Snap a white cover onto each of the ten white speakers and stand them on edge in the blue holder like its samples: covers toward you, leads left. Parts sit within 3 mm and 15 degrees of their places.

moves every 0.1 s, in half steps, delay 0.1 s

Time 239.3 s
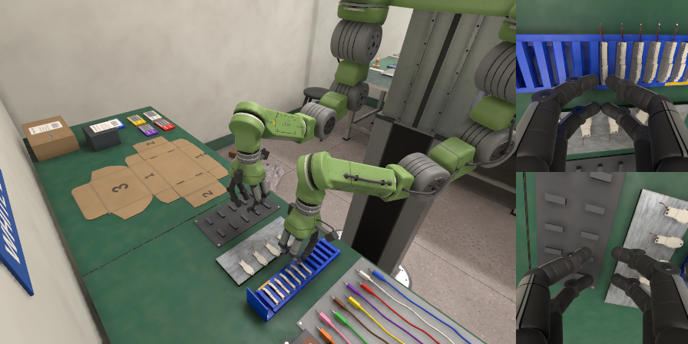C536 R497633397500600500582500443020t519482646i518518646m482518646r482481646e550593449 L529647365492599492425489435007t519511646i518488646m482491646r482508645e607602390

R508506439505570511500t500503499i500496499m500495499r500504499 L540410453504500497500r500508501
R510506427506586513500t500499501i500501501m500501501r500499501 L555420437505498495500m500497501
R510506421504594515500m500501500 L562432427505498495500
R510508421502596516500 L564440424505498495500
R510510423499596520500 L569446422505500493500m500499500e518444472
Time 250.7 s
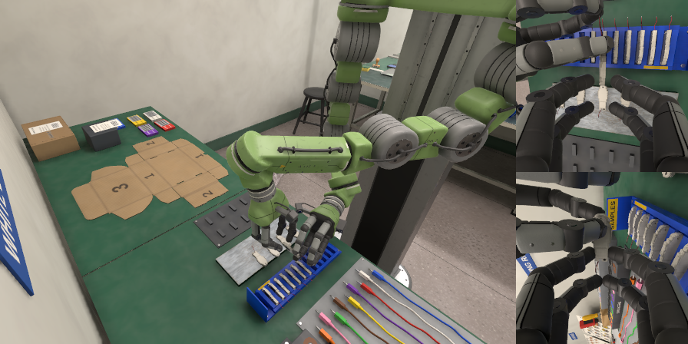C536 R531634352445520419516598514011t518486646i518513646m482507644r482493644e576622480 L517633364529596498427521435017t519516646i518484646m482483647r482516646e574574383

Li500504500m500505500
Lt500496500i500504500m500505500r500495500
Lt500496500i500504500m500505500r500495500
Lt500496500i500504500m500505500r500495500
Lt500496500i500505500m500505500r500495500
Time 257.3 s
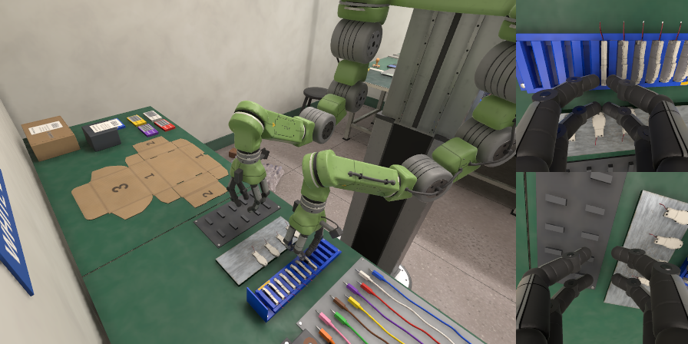C536 R497633397500600500583500445021t518481646i518519646m482519646r482481646e549596448 L533648369492599492424489436007t518512646i518489646m482492646r482509646e611604392

R521504450507572509500 L535410450504498497500m500493500
R524506437506588513500 L545418431505498495500m500496501r500504501
R525508433506596515500 L553432420505498495500
R525508433504598517500 L556440414505500493500
R525510435501598520500i500501500 L557446415505500493500t500501500
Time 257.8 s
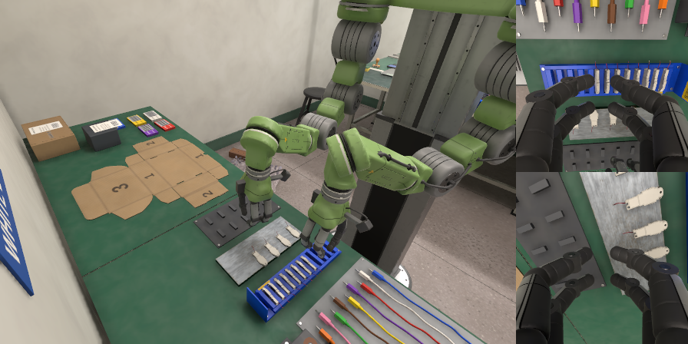C536 R501635385493599508532510406019t518482646i518517646m482518646r482482646e549597438 L542629355494600496425493434016t518516646i518484646m482484647r482516646e611595387

R525512435499598522500 L559452415505498493500e514426470
R525512435497598526500 L552462426503498494500
R524514437495594526500 L539472445502498496500
R521520448495578522500 L522484471
R515522464496558518500
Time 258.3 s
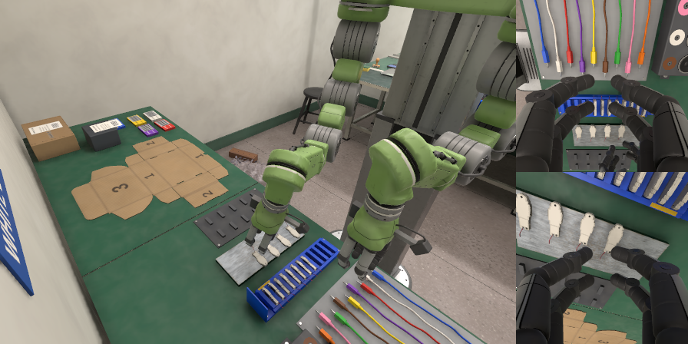C536 R507639367484597518445507417020t518482646i518518646m482518646r482482646e550598422 L556618335499600500425499434017t518517646i518484646m482483647r482516647e614580379

R508516483497534510500 L502498502
hold
hold
L500498502
hold
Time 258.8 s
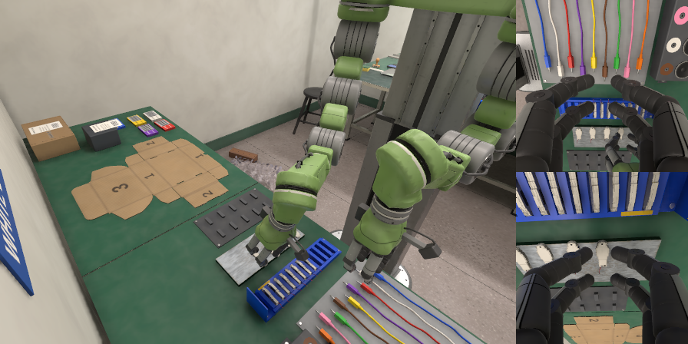C536 R509642362482596522424500435020t518482646i518518646m482518646r482482646e551597418 L557617333499600500425500433017t518517646i518484646m482483647r482516647e615580379

hold
hold
hold
R499496504
hold
hold
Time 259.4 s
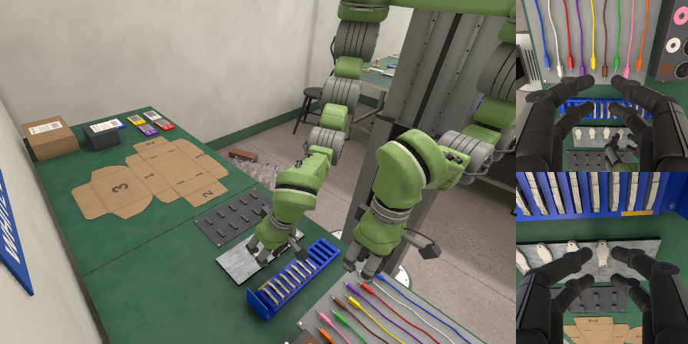C536 R509642362482596521424500435020t518482646i518518646m482518646r482482646e551597418 L557617333499600500425500433017t518517646i518484646m482483647r482516647e614580379

hold
R502514500500500502500t500504500i500496500m500496500r500504500e500516500
R502530500
R502534500t500504500i500495500m500496500r500504500
R502524500498500500500t500504500i500495500m500496500r500504500
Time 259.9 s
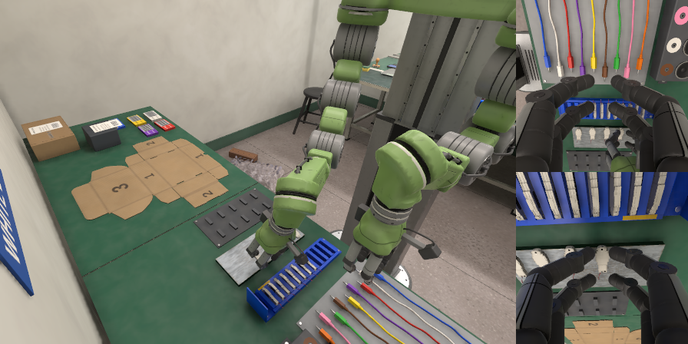C536 R509646362482596521424500435013t518486646i518515646m482515646r482485646e551600418 L557617333499600500425500433017t518517646i518484646m482483647r482516647e614580379

R501518504t500504500i500495500m500496500r500504500
R499510504t500504500i500495500m500496500r500504500
Rt500504500i500495500m500496500r500504500
R499502504t500504500i500495500m500496500r500504500
R490500517t500504500i500495500m500496500r500504500
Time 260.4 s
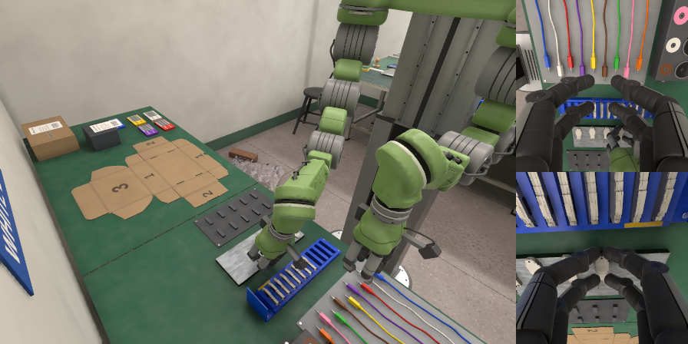C536 R509650362482596521424500435001t518491646i518508647m482510646r482490646e551601419 L557617333499600500425500433017t518517646i518484646m482483647r482516647e614580379

R480498530t500504500m500496500r500504500
R473498535t500502499i500496498m500498499r500502499
R471498539t500506497i500490495m500492496r500508496
R475498535t500510495i500483492m500485493r500515493
R478498531t500512494i500482491m500483492r500517492
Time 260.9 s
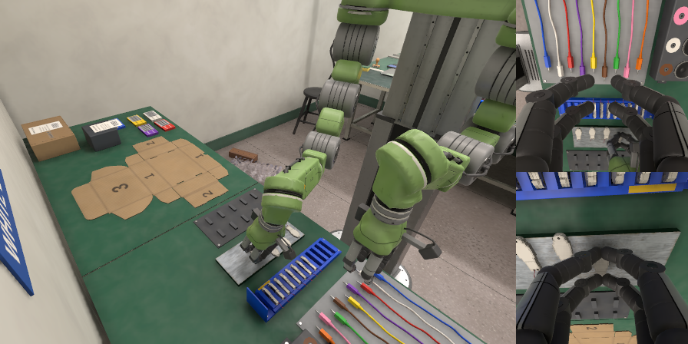C536 R503650369482596520424499435000t519494646i518506646m482506646r482494646e550604423 L557617333499600500425500433017t518517646i518484646m482483647r482516647e614580379

R478500527
R481498526
R485498524
R488498519
R493492509
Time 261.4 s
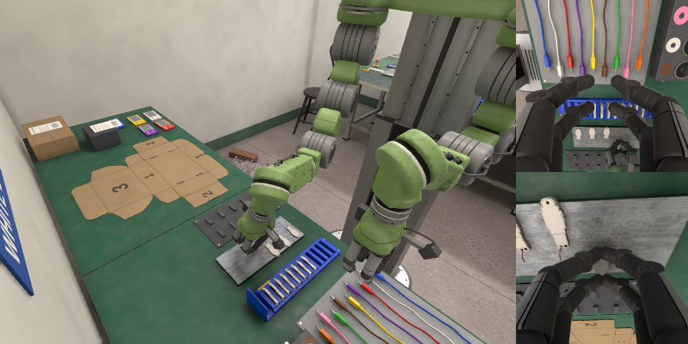C536 R498650375482596520424499435000t519494646i518505646m482505646r482495646e548606427 L557617333499600500425500433017t518517646i518484646m482483647r482516647e614580379

R499488504t500511495m500485493r500515493
R497484506t500505497i500491495m500492496r500508496
R492484513t500494499i500505498m500505499r500495499
R485490524t500486500i500514500m500514500r500486500
R478496531t500487501i500515501m500514501r500486501
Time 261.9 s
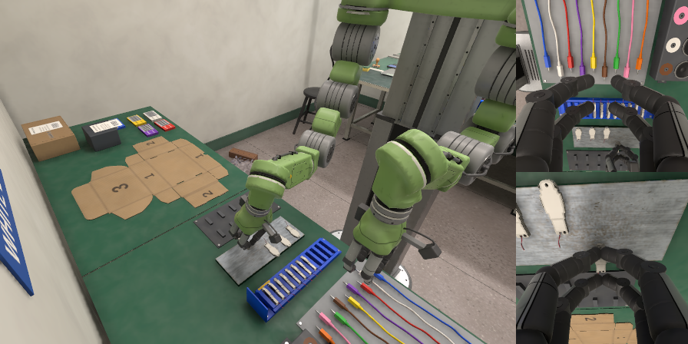C536 R496647377482596521424499435000t519491645i518507645m482507645r482493645e547605428 L557617333499600500425500433017t518517646i518484646m482483647r482516647e614580379

R476500533
R476502531
R481504526
R488502519
R494502511
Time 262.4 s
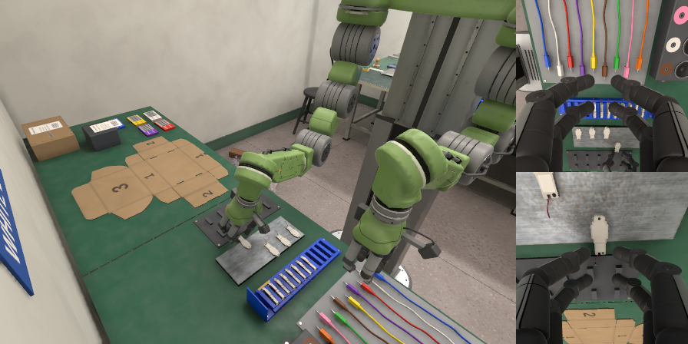C536 R490648384482596521424500435024t519480647i518520647m482520647r482480647e545607432 L557617333499600500425500433017t518517646i518484646m482483647r482516647e614580379

hold
hold
hold
R502506502
R501514504500502500500
R501516504
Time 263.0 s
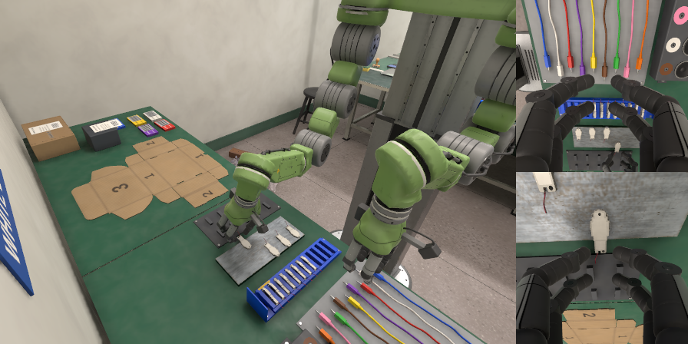C536 R489649385482596521424500435024t519480647i518520647m482520647r482480647e545608432 L557617333499600500425500433017t518517646i518484646m482483647r482516647e614580379

R502512502
R502508502
Rt500503500i500497500m500497500r500503500
Rt500505500i500495500m500495500r500505500
R502498502502500500500t500505500
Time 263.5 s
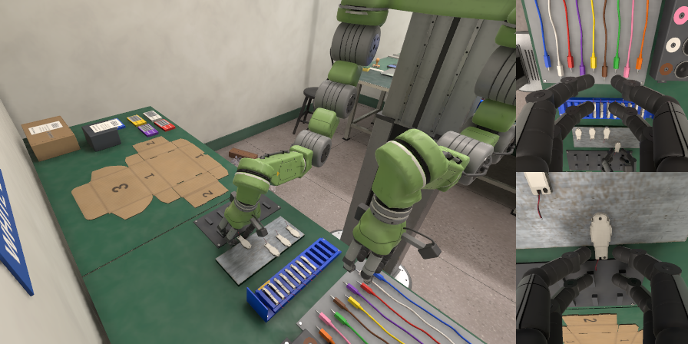C536 R489652385482596521423500436022t519481647i518519647m482519647r482481647e545608433 L557617333499600500425500433017t518517646i518484646m482483647r482516647e614580379

Rt500505500i500495500m500495500r500505500
Rt500501500i500498500m500498500r500502500
Rt500505498i500493498m500493498r500507498
Rt500509496i500487495m500488495r500512495
Rt500512495i500483493m500485493r500515493
